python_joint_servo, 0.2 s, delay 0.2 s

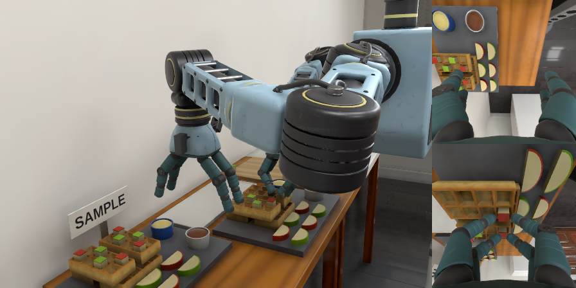R joints 85 23 -106 123 -107 56 97, 294 58 939, -3 37 -93, -99 -10 -1, 23, tips 19 -20 130, 19 19 131, -19 12 128, -19 -12 128. L joints 109 110 -101 138 -89 99 -146, 288 384 1050, 0 0 -100, -100 -9 0, 112, tips 19 73 127, 19 -72 127, -19 -72 127, -19 73 128. Torso joints 759. Base. Camera -127 889 1331, 57 -78 -28, -81 -58 -4
right.servo_j([1.487, 0.410, -1.851, 2.143, -1.862, 0.974, 1.688])
right.gripper.move(0.023)
right.move_thumb(0.019, -0.020, 0.130)
right.move_index(0.019, 0.019, 0.131)
right.move_middle(-0.019, 0.012, 0.128)
right.move_ring(-0.019, -0.012, 0.128)
left.servo_j([1.902, 1.913, -1.759, 2.406, -1.549, 1.733, -2.543])
left.gripper.move(0.112)
left.move_thumb(0.019, 0.073, 0.127)
left.move_index(0.019, -0.072, 0.127)
left.move_middle(-0.019, -0.072, 0.127)
left.move_ring(-0.019, 0.073, 0.128)
torso.move(0.759)
base.move(0.000, 0.000, 0.000)

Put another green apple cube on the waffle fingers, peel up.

right.servo_j([1.495, 0.414, -1.842, 2.148, -1.848, 0.980, 1.684])
right.gripper.move(0.026)
right.move_thumb(0.019, -0.021, 0.131)
right.move_index(0.019, 0.021, 0.131)
right.move_middle(-0.019, 0.020, 0.130)
right.move_ring(-0.019, -0.020, 0.131)
left.move_thumb(0.019, 0.072, 0.128)
left.move_index(0.019, -0.072, 0.128)
left.move_middle(-0.019, -0.072, 0.128)
left.move_ring(-0.019, 0.073, 0.127)
